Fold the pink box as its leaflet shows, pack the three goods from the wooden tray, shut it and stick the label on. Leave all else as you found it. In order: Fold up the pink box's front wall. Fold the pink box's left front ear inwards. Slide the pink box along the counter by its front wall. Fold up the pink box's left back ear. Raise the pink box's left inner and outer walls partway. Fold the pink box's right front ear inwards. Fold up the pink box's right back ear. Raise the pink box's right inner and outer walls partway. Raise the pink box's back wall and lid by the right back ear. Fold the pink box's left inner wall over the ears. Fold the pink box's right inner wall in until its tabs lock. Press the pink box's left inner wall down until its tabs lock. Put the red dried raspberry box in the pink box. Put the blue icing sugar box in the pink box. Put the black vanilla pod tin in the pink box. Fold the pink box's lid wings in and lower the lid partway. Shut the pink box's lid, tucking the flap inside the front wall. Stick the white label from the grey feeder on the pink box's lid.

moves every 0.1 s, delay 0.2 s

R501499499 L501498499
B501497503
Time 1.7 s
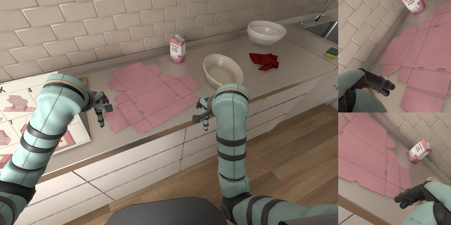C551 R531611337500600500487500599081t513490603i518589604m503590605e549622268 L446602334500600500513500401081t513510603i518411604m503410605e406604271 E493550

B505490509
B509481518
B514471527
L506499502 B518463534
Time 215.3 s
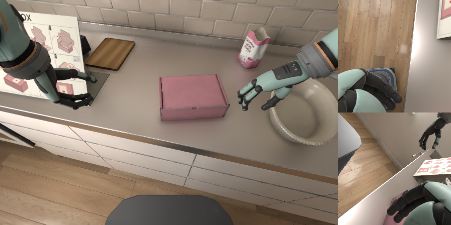C555 R551573307500600500400500508032t513517605i518562606m503561605e629560270 L453568315558563552547422542032t512483604i518439605m503439605e379521266 E500549

B500560476
B500563475
B500565475
B500567474
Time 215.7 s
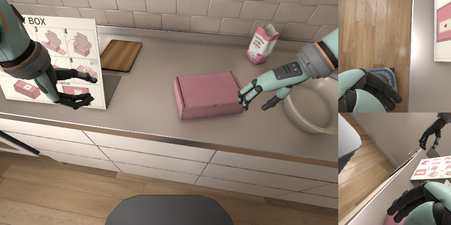C555 R551573308500600500400500508032t513517605i518562606m503561605e630560271 L453567315558563552547422542032t512483604i518439605m503439605e380521266 E500549

B500569473
B500571472
B500571472
B500572472
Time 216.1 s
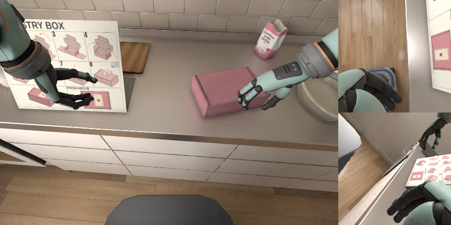C555 R551573308500600500400500508032t513517605i518562606m503561605e630560271 L453568315558563552547422542032t512483604i518439605m503439605e381521265 E500549

B500573471
B500573471
B500573471
B500573472
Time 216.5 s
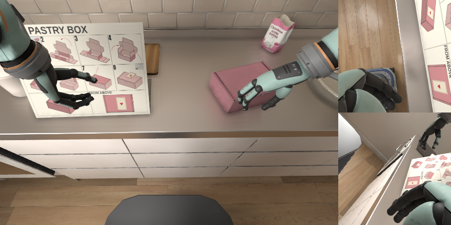C555 R552573308500600500400500508032t513517605i518562606m503561605e630560271 L453568315558563552547422542032t512483604i518439605m503439605e381521265 E500549

B500572472
B500571472
B500570472
B500569473
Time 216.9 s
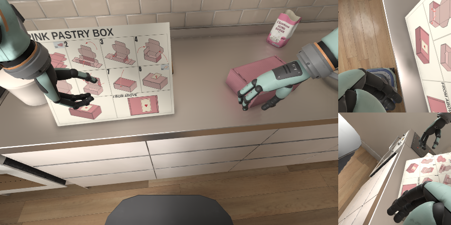C555 R552573308500600500400500508032t513517605i518562606m503561605e631560271 L453568315558563552547422542032t512483604i518439605m503439605e381521266 E500549

B500567474
B500565475
B500562475
B500560476
